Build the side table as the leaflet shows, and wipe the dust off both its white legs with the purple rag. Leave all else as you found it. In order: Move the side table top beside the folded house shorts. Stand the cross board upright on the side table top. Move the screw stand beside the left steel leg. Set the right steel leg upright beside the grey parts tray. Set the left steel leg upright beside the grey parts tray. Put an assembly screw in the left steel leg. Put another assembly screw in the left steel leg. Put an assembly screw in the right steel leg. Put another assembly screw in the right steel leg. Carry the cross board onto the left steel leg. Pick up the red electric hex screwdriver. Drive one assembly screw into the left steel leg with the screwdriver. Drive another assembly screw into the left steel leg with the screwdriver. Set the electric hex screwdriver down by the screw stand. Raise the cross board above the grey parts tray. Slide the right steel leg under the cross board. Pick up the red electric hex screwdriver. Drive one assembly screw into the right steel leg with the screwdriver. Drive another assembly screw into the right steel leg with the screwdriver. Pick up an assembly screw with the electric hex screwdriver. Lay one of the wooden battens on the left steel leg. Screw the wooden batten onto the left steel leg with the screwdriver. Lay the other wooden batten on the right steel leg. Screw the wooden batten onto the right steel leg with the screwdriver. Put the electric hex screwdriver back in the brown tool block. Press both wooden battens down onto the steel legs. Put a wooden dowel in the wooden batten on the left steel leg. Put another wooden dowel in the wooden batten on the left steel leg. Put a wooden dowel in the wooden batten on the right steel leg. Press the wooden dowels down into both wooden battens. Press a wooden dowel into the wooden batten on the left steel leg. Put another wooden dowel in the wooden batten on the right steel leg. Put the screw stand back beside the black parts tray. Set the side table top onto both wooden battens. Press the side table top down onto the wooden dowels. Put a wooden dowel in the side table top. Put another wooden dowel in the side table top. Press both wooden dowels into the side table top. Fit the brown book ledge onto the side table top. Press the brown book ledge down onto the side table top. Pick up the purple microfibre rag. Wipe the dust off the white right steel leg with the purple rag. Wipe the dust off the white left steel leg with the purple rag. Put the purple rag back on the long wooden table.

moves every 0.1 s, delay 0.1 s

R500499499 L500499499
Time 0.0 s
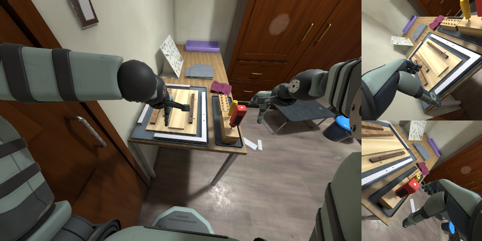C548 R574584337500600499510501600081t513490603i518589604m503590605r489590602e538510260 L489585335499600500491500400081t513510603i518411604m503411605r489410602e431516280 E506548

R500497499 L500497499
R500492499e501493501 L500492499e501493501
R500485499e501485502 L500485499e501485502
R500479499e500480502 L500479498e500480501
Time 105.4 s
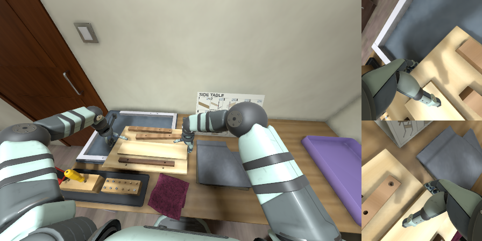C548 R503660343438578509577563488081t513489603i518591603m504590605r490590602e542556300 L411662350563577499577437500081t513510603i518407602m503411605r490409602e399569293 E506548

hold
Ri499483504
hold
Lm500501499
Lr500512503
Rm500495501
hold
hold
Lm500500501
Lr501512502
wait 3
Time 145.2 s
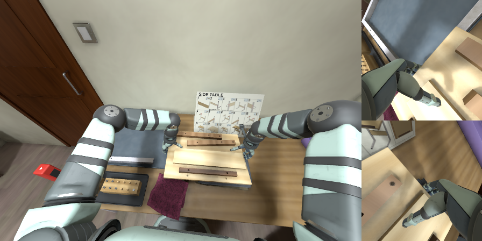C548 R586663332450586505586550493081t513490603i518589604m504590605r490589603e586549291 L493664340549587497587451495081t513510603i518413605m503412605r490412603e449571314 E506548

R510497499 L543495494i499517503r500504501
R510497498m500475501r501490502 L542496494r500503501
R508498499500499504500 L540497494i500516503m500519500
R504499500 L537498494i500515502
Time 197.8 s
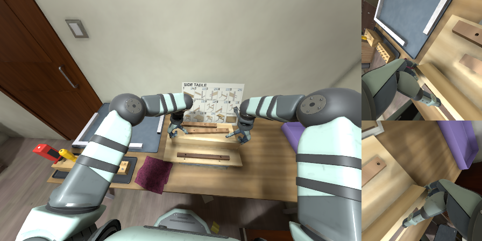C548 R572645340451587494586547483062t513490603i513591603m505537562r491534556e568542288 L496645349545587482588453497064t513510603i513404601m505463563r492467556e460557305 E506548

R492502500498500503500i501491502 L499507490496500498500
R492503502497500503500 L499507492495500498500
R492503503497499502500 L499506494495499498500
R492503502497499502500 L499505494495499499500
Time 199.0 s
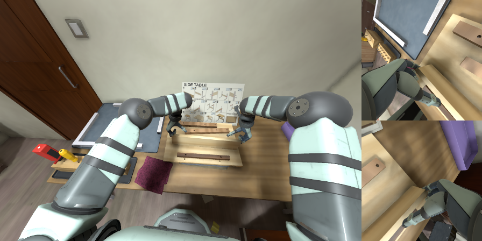C548 R575645342449585489585548480058t513490603i513584606m505537562r491534556e567546290 L494645351546585477588452501058t513510603i513415605m505463563r492467556e463560305 E506548

R507493496501500501500i500503498 L484497490500499499500
R508483495502500500500i500506498 L482488490501499500500
R509475494503501500500i500507498 L481480489502499500500
R509470493504501500500 L482476487502499500500i500491498
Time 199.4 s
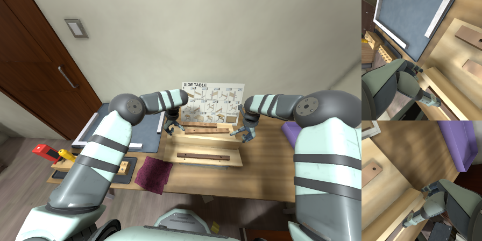C548 R579640341449585490585549482058t513490603i513583606m505537562r491534556e569540286 L491640352547585479587451499054t513510603i514425607m505463563r492467556e456553304 E506548

R507473494503501499500 L483481486i499487497
R504483496 L487491487499500501500
R501493498501500500500 L491499489i500494499
Li500498500
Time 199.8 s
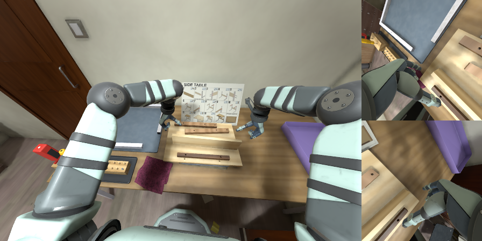C548 R582631341449586494586549483060t513490603i513588604m505537562r491534556e570535284 L487630352548586483587450497059t513510603i513413604m505463563r492467556e452548304 E506548

hold
hold
hold
hold
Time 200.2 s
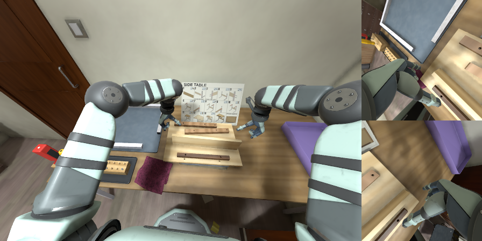C548 R582631341449586494586549484060t513490603i513589604m505537562r491534556e570535283 L487630352548586482587451497060t513510603i513411604m505463563r492467556e451547303 E506548

hold
hold
hold
hold
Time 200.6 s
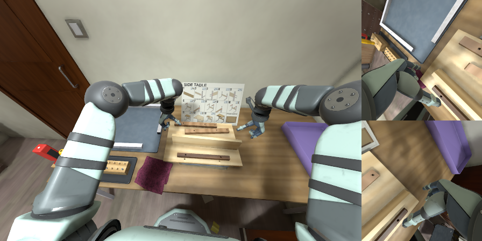C548 R582630340449586494586549484060t513490603i513589604m505537562r491534556e570535283 L487630352548586482587451497060t513510603i513411604m505463563r492467556e451547303 E506548

hold
hold
L493506490
L493507489
hold
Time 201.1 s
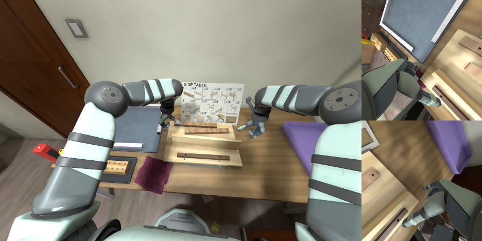C548 R582631341449586494586549484060t513490603i513589604m505537562r491534556e570535283 L487630351548586482587451497060t513510603i513411604m505463563r492467556e451547303 E506548

hold
R499500497
hold
hold
hold
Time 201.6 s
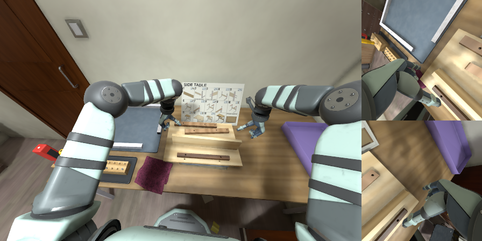C548 R582630341449586494586549484060t513490603i513589604m505537562r491534556e570535283 L487630351548586482587451497060t513510603i513411604m505463563r492467556e451547303 E506548

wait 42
L493506489
hold
hold
hold
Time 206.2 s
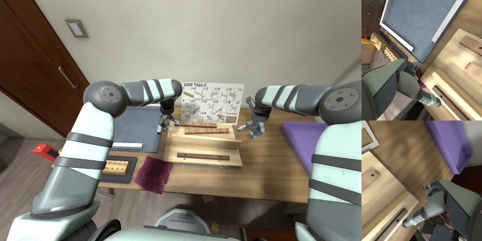C548 R582630341449586494586549484060t513490603i513589604m505537562r491534556e570535283 L487630351548586482587451497060t513510603i513411604m505463563r492467556e450547303 E506548

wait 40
Li501500500m500500507r500500502
Li503500500m499493524r500502516
Li504499500m498471538r498484539
Lm499452533r497456543
Li502497499m499461518r498444527
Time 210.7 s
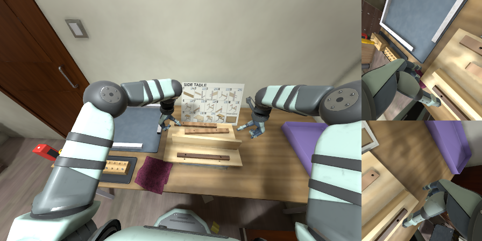C548 R582630341449586494586549484060t513490603i513589604m505537562r491534556e570535283 L487630351548586482587451497067t513510603i516413605m503448596r491462586e451547303 E506548

Lm500475503r500465509
Lm500488499r501483499
Lr500492499
hold
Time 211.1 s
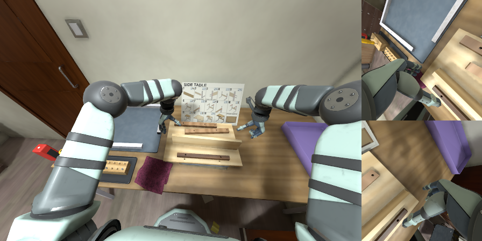C548 R582630341449586494586549484060t513490603i513589604m505537562r491534556e570535283 L487630351548586482587451497081t513510603i517413605m503412605r490415603e450547303 E506548

Lm500499500r500497499
hold
Lt500497501i500501500m500503500r500503500
L491506490499501502500t500498501
L487507488500504502500r500502500
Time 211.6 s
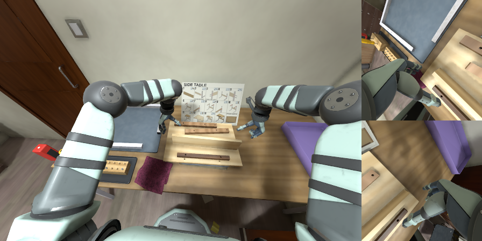C548 R582630341449586494586549484060t513490603i513589604m505537562r491534556e570535283 L487630351548586482587451497081t513509603i517415605m503412605r490412602e450547303 E506548

L476509486502509502500
L464512482505516503500
L455514479507521504500
L452514478509523504500
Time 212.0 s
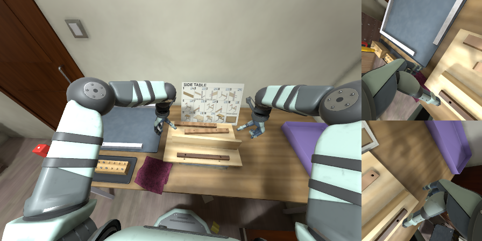C548 R582630341449586494585549484060t513490603i513589604m505537562r491534556e570535283 L476634346542589479586454478080t513508604i517417606m503413605r490413602e436542301 E506548

L452514479509524504500
L452514479509525504500
L452513478509525504500
L452513478509524504500
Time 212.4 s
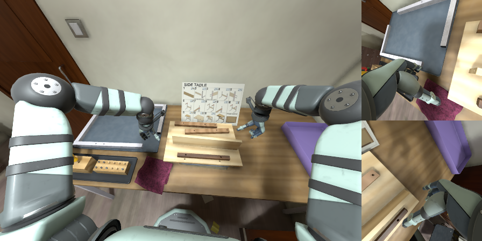C548 R583630340449586494586549484060t513490603i513589604m505537562r491534556e571535283 L456640338529593478573464442080t513508604i517417606m503413605r490413602e418539294 E506548

L451513478510524505500
L450513478510525505500
L449513478509525504500
L446513478509524504500
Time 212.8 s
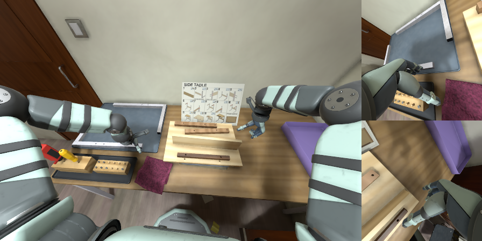C548 R583630341449586494585549484060t513490603i513589604m505537562r491534556e571535283 L438645330516597483551477417080t513508604i517417606m503413605r490413602e403541286 E506548

L445511479508522505500
L448509479507520506500e471512463
L452513473505519505500e485503469
L459516472504517504500e492500478
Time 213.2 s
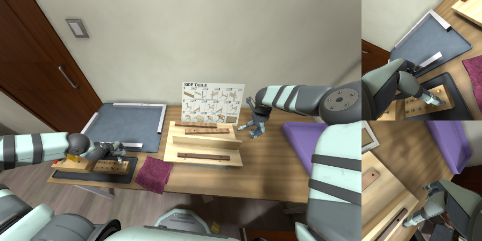C548 R583630341449586494586549484060t513490603i513589604m505537562r491534556e572535283 L419650322507599490521489403080t513508604i517417606m503413605r490413602e379552262 E506548

L468510481506516503500e498497490
L474506487506514502500e502496502
L481507490504510501500e502500507
L489505494502506500500e501504509
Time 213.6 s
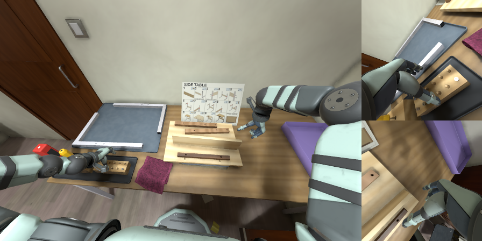C548 R583630341449586494585549484060t513490603i513589604m505537562r491534556e571535283 L405654316500600498498498400080t513508604i517417606m503413605r490413602e377548253 E506548

L494504495
hold
hold
hold
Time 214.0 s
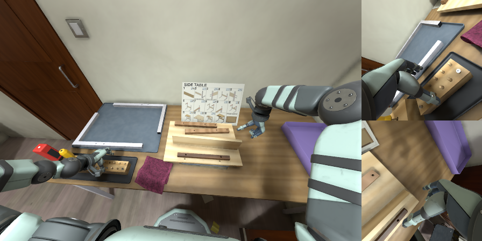C548 R583630341449586494586549484060t513490603i513589604m505537562r491534556e571535283 L402655315500600500493500400080t513508604i517417606m503413605r490413602e377548253 E506548

L499501496500501500500
hold
hold
hold
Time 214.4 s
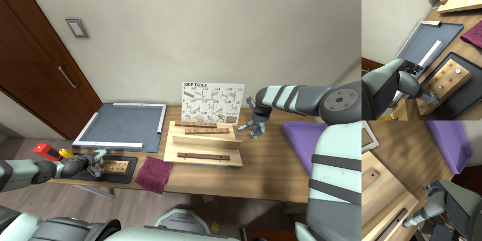C548 R583630341449586494585549484060t513490603i513589604m505537562r491534556e571535283 L403654315499600500492500400080t513508604i517417606m503413605r490413602e377548253 E506548

L497504497
L497507497t500501499i501495498m500498500r500498500e500508512
L497513496e500512516
L496519496e499517518
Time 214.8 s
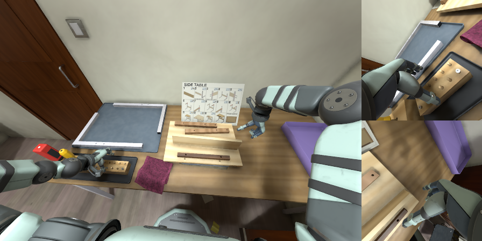C548 R583630341449586494586549484060t513490603i513589604m505537562r491534556e571535283 L403656315499600500492500400081t513508604i518417606m503413605r490412602e377549255 E506548

L495522497501500499500t500501500e498521517
L496523496i500496499e496525512
L497522496500501499500e494528505
L497520496
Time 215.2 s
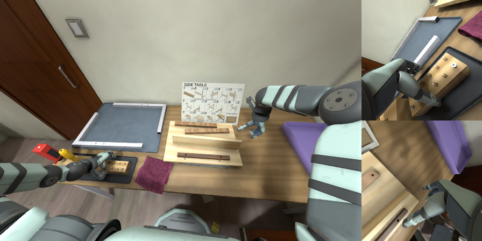C548 R583630341449586494586549484060t513490603i513589604m505537562r491534556e571535283 L402665315500600500492500400081t513510603i518414605m503412605r489411602e375558258 E506548

L498517496
L499514496
L498510497
L498505497
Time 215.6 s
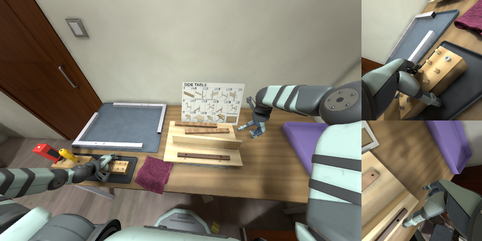C548 R583630341449586494586549484060t513490603i513589604m505537562r491534556e571535283 L402672315501600500492500400081t513510603i518412605m503412605r489411602e373565256 E506548

L498502496
hold
hold
Lt500495501i500502500m500503500r500502500
Lt500491501i500505501m500506501r500505500
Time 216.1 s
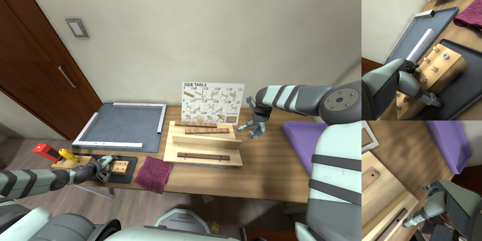C548 R583630341449586494585549484060t513490603i513589604m505537562r491534556e571535283 L402673315500600500491500400081t513509603i518412605m503412605r489411602e373566256 E506548

Li500506501m500506501r500505500
Lt500495500i500506500m500506500r500505500
Lt500495500m500504500r500505500
L499500496t500495500i500503500m500505500r500505500
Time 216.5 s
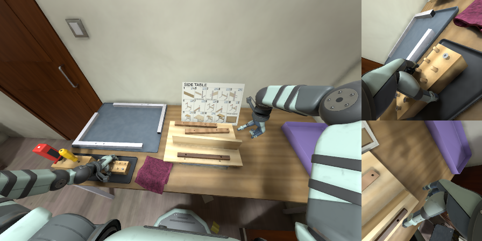C548 R583630341449586494586549484060t513490603i513589604m505537562r491534556e571535283 L402673315501600500491500400068t513500604i518420606m503419605r490417602e373566256 E506548

Lt500495500i500504500m500505500r500505500
Lt500499500i500505500m500505500r500505500
Lm500505500r500505500
Li500504500m500505500r500505500
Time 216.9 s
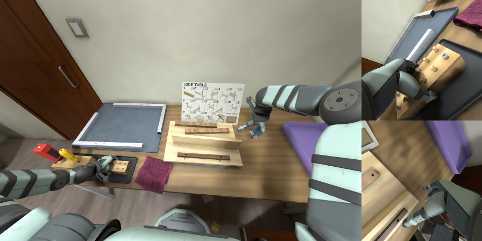C548 R583630341449586494585549484060t513490603i513589604m505537562r491534556e571535283 L402673315501600500491500400060t513498604i518425605m503425605r490424602e373566256 E506548

Li500505500m500505500r500505500
Lm500505500r500505500
Lt500498500i500500499m500500499r500505500
L498500495500500500500t501476499i500510500m500505499
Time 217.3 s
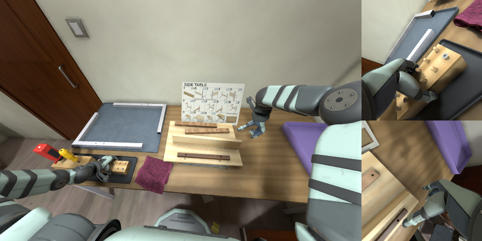C548 R583630341449586494586549484060t513490603i513589604m505537562r491534556e571535283 L402673315501600500491500400058t513499604i518429605m503429606r490429602e373566256 E506548

Lt503456491i499521497m500511498r500505500
Lt505444480i499530493m500516496r500508499
Lm500517496
Li500532491m501519495
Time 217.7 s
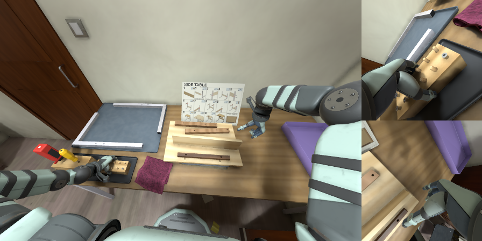C548 R583630341449586494586549484060t513490603i513589604m505537562r491534556e571535283 L402673315500600500491500400053t513495605i517429605m503429605r489429602e373566256 E506548

Lt504447479r501509499
Lm501519496
hold
hold
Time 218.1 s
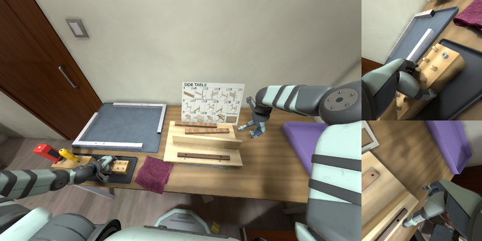C548 R583630341449586494586549484060t513490603i513589604m505537562r491534556e571535283 L402673315500600500492500400053t514495605i518429605m503429605r490429602e373566256 E506548

hold
hold
L499499497
L500498497
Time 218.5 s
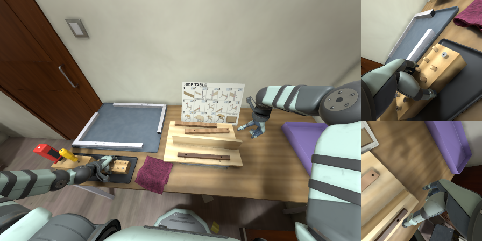C548 R583630341449586494586549484060t513490603i513589604m505537562r491534556e571535283 L402673315500600500492500400053t514495605i518429605m503429605r490429602e373566256 E506548

hold
L499499497
hold
hold
